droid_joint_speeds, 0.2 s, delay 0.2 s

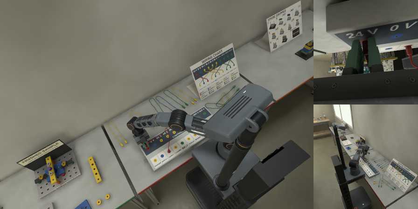R joints -43 70 52 21 85 -145, 401 413 65, -56 -2 -83, 2 -100 1, 12. Torso joints 581. Base. Camera -185 478 1287, 56 -20 -81, -50 -86 -13

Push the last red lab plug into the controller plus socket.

[0.00, 0.00, 0.00, 0.00, 0.00, 0.00, 0.76, 0.000, 0.000, 0.000, 0.00]
